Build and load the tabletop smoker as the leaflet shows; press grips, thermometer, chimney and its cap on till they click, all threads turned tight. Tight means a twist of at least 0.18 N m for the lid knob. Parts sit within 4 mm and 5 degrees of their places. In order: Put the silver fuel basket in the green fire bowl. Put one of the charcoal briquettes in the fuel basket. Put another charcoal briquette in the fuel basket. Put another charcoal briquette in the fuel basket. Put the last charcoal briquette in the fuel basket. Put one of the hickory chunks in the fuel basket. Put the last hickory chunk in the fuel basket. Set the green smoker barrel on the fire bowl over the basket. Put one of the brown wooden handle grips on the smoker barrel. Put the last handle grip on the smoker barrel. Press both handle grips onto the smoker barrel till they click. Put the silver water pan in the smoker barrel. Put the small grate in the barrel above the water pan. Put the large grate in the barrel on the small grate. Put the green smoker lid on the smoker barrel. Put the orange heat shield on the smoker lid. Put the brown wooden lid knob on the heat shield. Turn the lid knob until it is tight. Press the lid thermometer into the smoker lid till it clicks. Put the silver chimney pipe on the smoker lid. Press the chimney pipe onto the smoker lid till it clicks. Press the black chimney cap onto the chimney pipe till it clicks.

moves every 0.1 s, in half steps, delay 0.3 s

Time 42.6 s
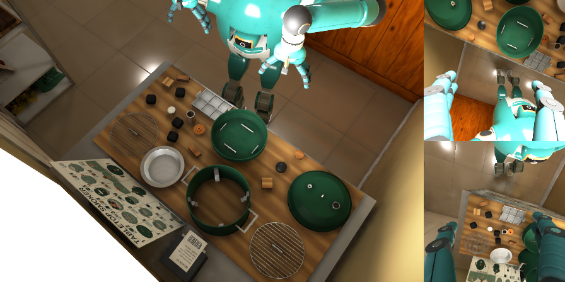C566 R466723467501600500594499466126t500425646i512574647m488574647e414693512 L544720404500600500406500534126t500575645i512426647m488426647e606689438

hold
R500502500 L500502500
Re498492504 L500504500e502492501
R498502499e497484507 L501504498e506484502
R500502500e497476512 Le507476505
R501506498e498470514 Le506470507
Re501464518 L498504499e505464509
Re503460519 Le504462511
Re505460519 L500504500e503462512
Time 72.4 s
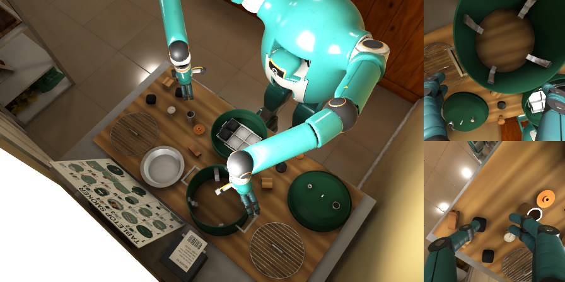C566 R457782437500600500507500400050t500466645i512533646m488533647e453696504 L508763324501600501452500588126t500588637i512413638m488413639e575701356

R479520519
R494506504499504502500
hold
hold
R504514502
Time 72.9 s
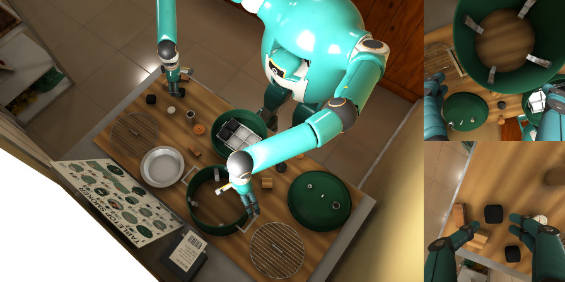C566 R446791446500600500487500401050t500466645i512533646m488533647e453701513 L508763324501600501452500588126t500588637i512413638m488413639e575701356

R506528502501498498500
R504532502
R501528498500500500500t500504500i500496500m500496500
R500518500t500505500m500495500
R500508500i500495500m500495500
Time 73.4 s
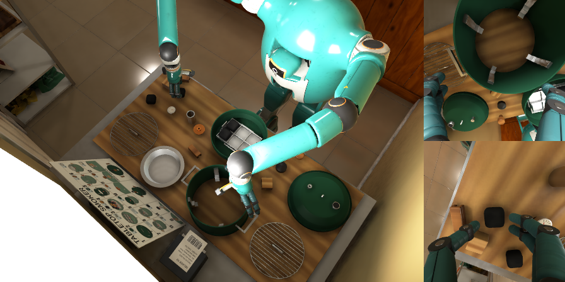C566 R446795446500600500488500401050t500466645i512533646m488533647e452702512 L508763324501600501452500588126t500588637i512413638m488413639e575701356

Rt500505500i500496500m500495500
Rt500505500i500495500m500495500
Rt500505500m500495500
Rt500502500i500499500m500498500
Rt500507498i500496499m500495499
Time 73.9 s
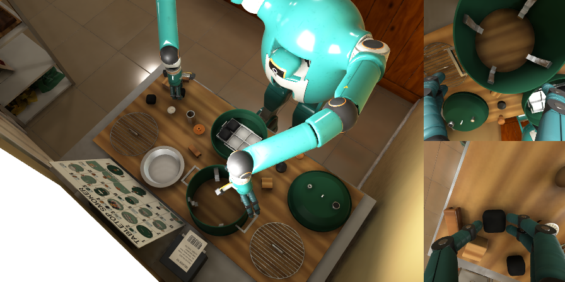C566 R446798446499600500487500401039t500472646i512528646m488527647e452703510 L508763324501600501452500588126t500588637i512413638m488413639e575701356

Rt500512496i500492498m500491497
R500496500t500514496i500490498m500490497
R507474494500502500500t500514496i500489497m500489497
R517450486500504500500
R537436470500508500500m500489497e509468484
R555434452500514500500
R567436442500516500500
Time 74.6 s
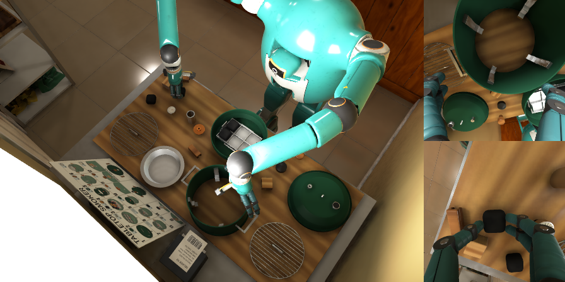C566 R447794445499600500486500401036t500473645i512527646m488526647e452703511 L508763324501600501452500588126t500588637i512413638m488413639e575701356

R572438439500518500500
R577448437501518498500
R579458434501518498500e520464424
R580468430500518500500
R583478429500518500500
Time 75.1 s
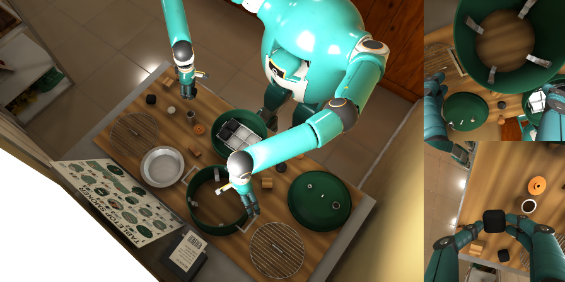C566 R464777432499600500473500404036t500473645i512526646m488526647e454694502 L508763324501600501452500588126t500588637i512413638m488413639e575701356

R585492430501518498500
R585498428500516500500e536488407
R585502428500516500500e545488406
R585504428498518499500e548496409
R585508428498518499500e552500414
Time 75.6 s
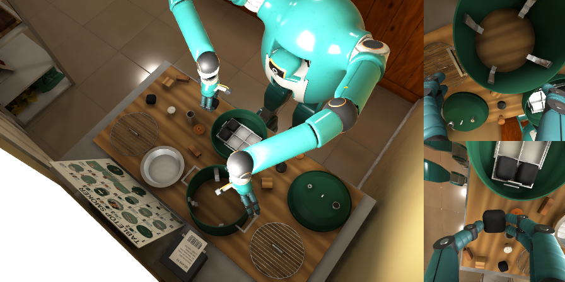C566 R486771413500600501457501410036t500473645i512526646m488526647e461687480 L508763324501600501452500588126t500588637i512413638m488413639e575701356

R585512430500516500500e556506415
R582510431500516500500e560510421
R578512436498516499500e559514429
R562508448498512499500e551510448
R545510465500508500500
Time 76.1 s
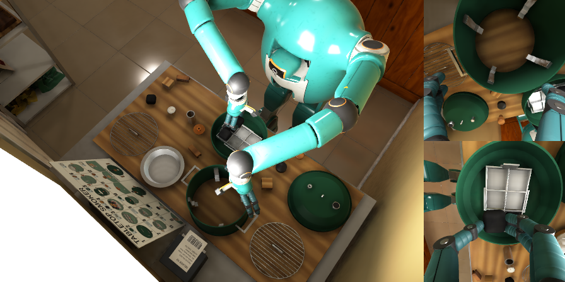C566 R509773393499600501444500417036t500473645i512526646m488526646e475686455 L508763324501600501452500588126t500588637i512413638m488413639e575701356

R524502480498504499500
hold
hold
hold
hold
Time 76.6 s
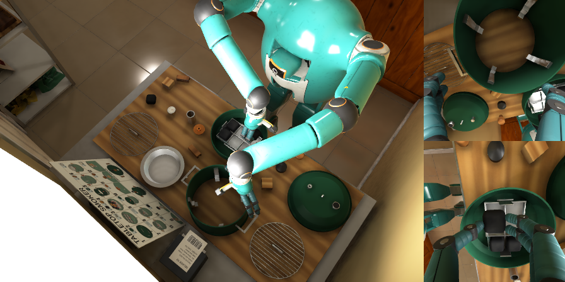C566 R522775382499600501437500423036t500473645i512526646m488526646e487689442 L508763324501600501452500588126t500588637i512413638m488413639e575701356

hold
R498516499
R499532497
R499538497
R500534500
R500532500
